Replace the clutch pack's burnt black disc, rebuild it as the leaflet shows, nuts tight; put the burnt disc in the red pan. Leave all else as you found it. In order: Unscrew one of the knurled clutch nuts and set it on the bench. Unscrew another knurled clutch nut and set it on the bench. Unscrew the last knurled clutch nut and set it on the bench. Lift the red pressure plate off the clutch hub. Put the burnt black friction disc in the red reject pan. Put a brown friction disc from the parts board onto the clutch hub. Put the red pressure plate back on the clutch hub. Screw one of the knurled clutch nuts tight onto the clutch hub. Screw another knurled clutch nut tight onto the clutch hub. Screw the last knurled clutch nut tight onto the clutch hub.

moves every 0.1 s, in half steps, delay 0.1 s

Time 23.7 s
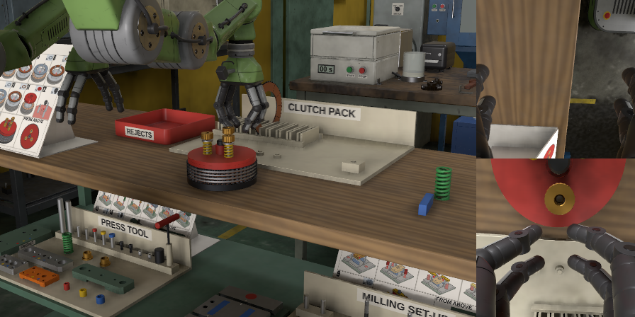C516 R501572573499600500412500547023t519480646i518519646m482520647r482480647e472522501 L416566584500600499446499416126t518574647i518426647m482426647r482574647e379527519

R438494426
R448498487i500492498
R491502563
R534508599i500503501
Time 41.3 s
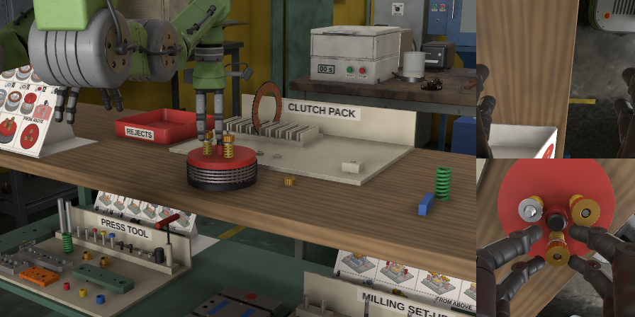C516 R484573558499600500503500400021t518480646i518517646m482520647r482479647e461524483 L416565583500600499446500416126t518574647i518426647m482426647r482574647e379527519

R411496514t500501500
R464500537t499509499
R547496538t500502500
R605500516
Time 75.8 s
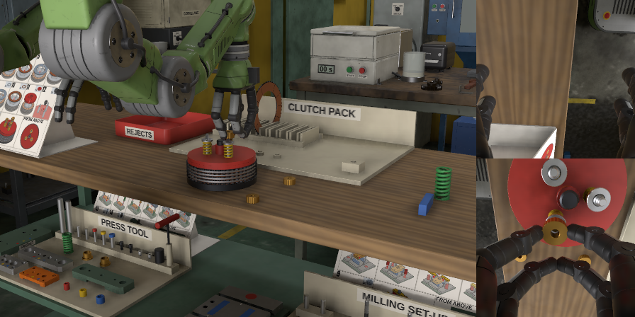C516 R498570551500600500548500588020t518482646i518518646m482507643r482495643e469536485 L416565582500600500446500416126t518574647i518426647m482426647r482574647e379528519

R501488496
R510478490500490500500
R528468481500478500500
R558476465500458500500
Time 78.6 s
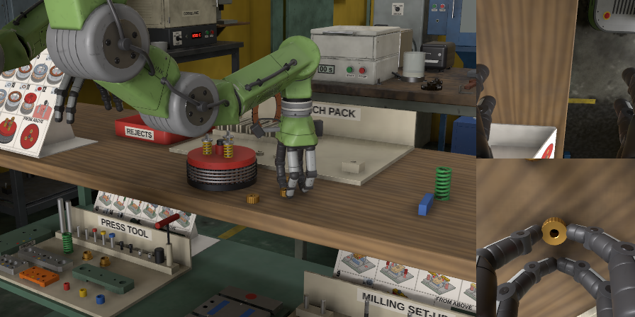C516 R528596535500600500476500597020t518481647i518517646m482507643r482495643e478541477 L416565582500600500446500416126t518574647i518426647m482426647r482574647e379528519

Rt500506498i500492497m500498499r500503499
Rt500499500i500500501m500501500r500499500
Ri500501500m500502500r500498500
Rt500498500i500501500m500502500r500497500
Rt500498500i500502500m500503500r500497500
Rt500497500i500503500m500504500r500496500
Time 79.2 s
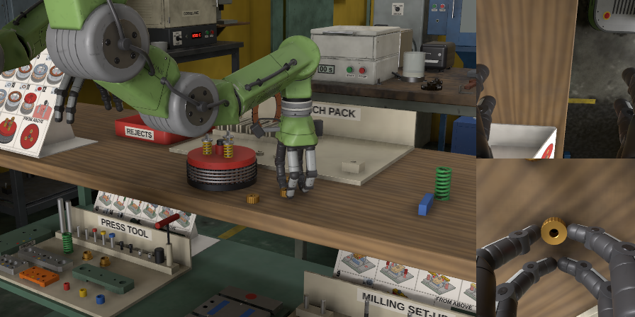C516 R528596535500600500476500597024t518479647i518519647m482509643r482493643e477541476 L416565582500600500446500416126t518574647i518426647m482426647r482574647e379528519

Rt500491500i500510500m500514502r500484502
Rt500486500i500517499m500520503r500478503
Rt500484500i500522499m500523503r500475503
Ri500515500r500482502
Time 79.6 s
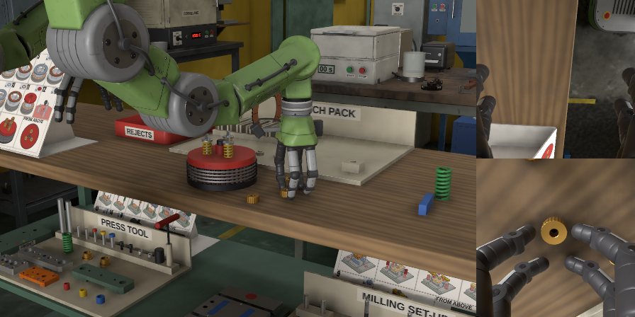C516 R528596535500600500476500597046t518468647i518530647m482524646r482477645e477541476 L416565582500600500446500416126t518574647i518426647m482426647r482574647e379528519

Rt500496499i500505500m500510500
Rm500505500r500495500
Rt500501500r500497500
Ri500498500
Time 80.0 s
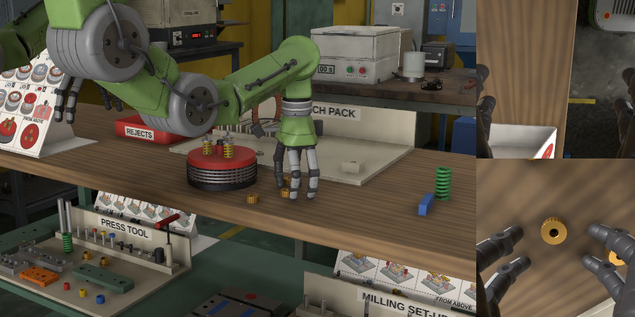C516 R528596535500600500476500597062t518462646i518539646m482537647r482463647e477541476 L416565582500600500446500416126t518574647i518426647m482426647r482574647e379528519

R498486498i500499500
R496464497
R496436499
R496410499
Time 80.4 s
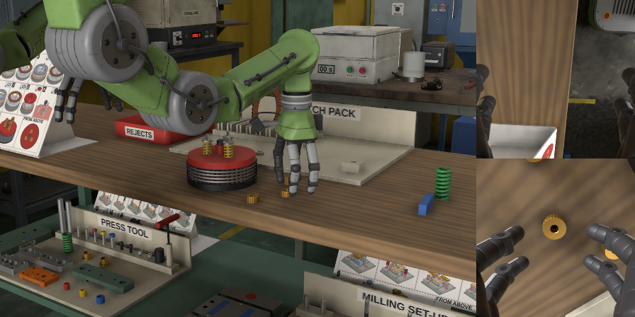C516 R527589535500600501476499597061t518462647i518538646m482538647r482462647e478539477 L416565582500600500446500416126t518574647i518426647m482426647r482574647e379528519

R494396499498498500500
R486394499498494500500
R463408502500484500500
R432432504500472502500
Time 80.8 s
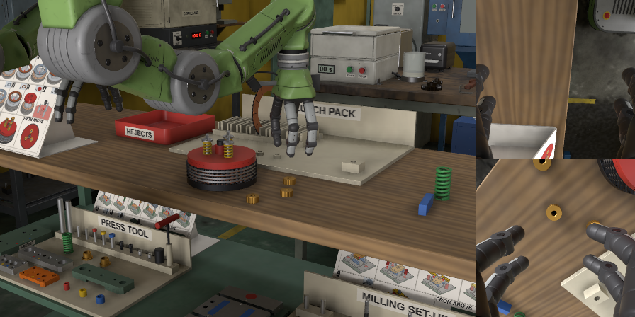C516 R524569535501600501471499596061t518462647i518538646m482538647r482462647e477531478 L416565582500600500446500416126t518574647i518426647m482426647r482574647e379527519

R407460503498462502500
R395482505498458502500
R391496506498456502500
R391500506498454502500
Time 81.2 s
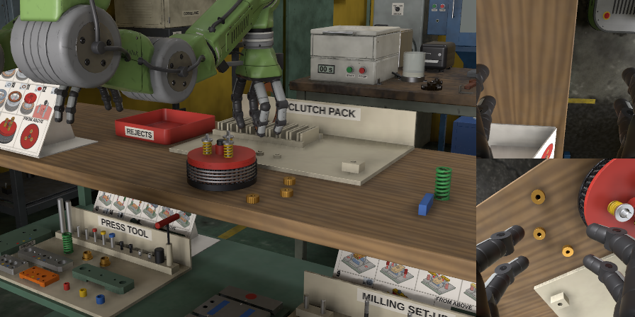C516 R504563537501600501446500584061t518462647i518538646m482538647r482462647e467528474 L416565582500600500446500416126t518574647i518426647m482426647r482574647e379527519

R391500506500452502500
R391500506500454502500
R403500504500460502500
R422500502500466502500
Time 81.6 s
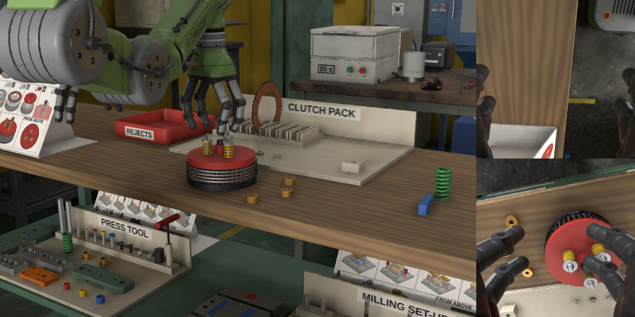C516 R483563538501600500422500563061t518462647i518538646m482538647r482462647e459528470 L416565582500600500446500416126t518574647i518426647m482426647r482574647e379527519

R449500501500478502500
hold
hold
hold
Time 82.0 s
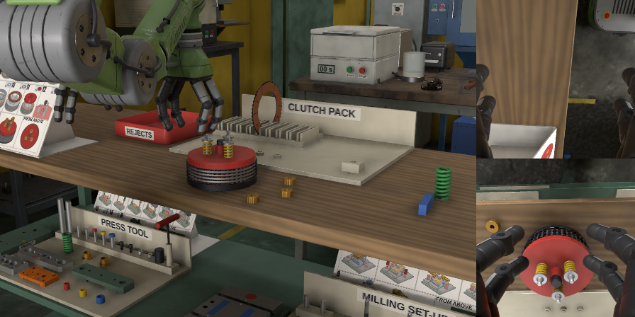C516 R476564539500600500417500555061t518462647i518538646m482538647r482462647e457528469 L416565582500600500446500416126t518574647i518426647m482426647r482574647e379528519

hold
R498498498
Rt500499500m500501500r500499500
Rt500488501i500511501m500512501r500488501
Rt500466498i500534498m500534498r500466498
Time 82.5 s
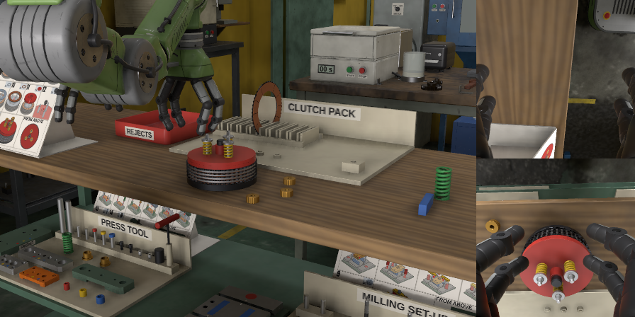C516 R476564539500600500417500555065t518459647i518540647m482540647r482460647e457528469 L416565582500600500446500416126t518574647i518426647m482426647r482574647e379528519

Rt500451489i500553488m500553488r500447488
Rt500452481i500553481m500553481r500448481
Rt500468482r500465482
hold
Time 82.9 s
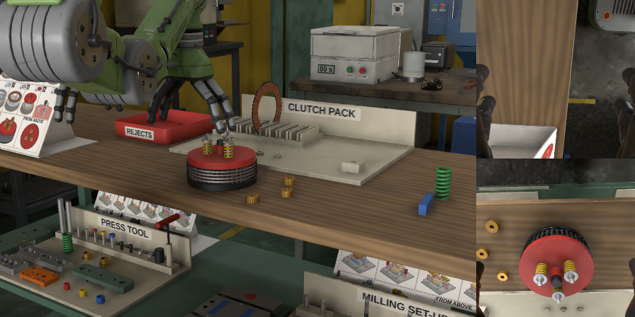C516 R476564539500600500417500555126t518409635i518597633m482597633r482404633e457528469 L416565582500600500446500416126t518574647i518426647m482426647r482574647e379528519

hold
hold
hold
R509508514t500503502i500497502m500497502r500504502
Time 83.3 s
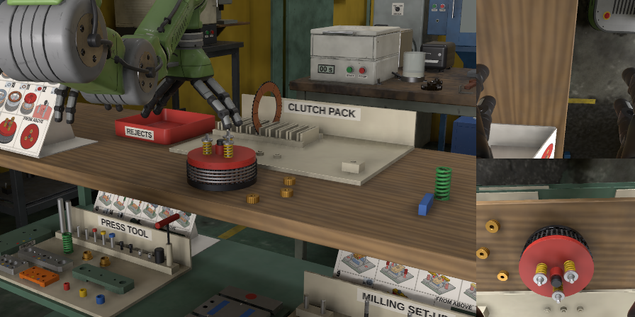C516 R476564539500600500417500555126t518399627i518602629m482602629r482400630e457528469 L416565582500600500446500416126t518574647i518426647m482426647r482574647e379528519

R522518531t500509507i500490505m500490505r500506503
R536530552t500512509i500487507m500487507r500506503
R542538564t500507505i500495502m500495502r500506503
R542546564t500505504i500496503m500496503r500505503
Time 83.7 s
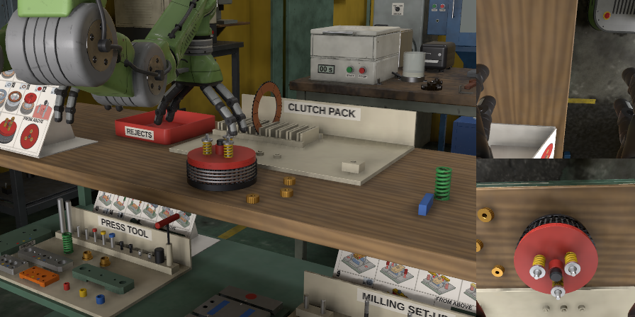C516 R483569549499600499417500555126t518409635i518591635m482591635r482408634e461531479 L416565582500600500446500416126t518574647i518426647m482426647r482574647e379528519

R536548552t500508504i500486507m500486507r500515508
R529550539t500500501i500498502m500498502r500501502
R519550524t500507504i500488506m500487506r500511506
R513548515t500520508i500469510m500468510r500531510
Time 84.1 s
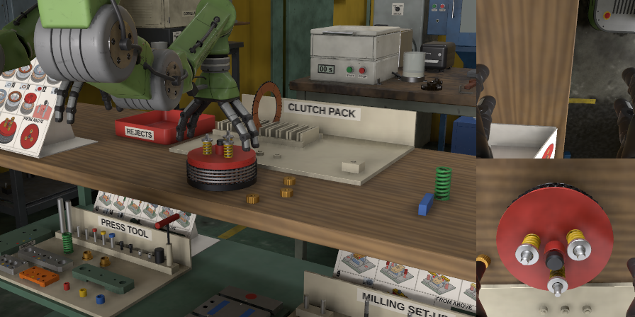C516 R489580558499600499417500555126t518413638i518585639m482585639r482414639e465534487 L416565583500600500446500416126t518574647i518426647m482426647r482574647e379528519

R508542510t500498499i500504498m500504498r500497498
R505526505r500488494
Rt500486493i500518491m500517492r500486493
Rt500495497i500509495m500508495r500493496
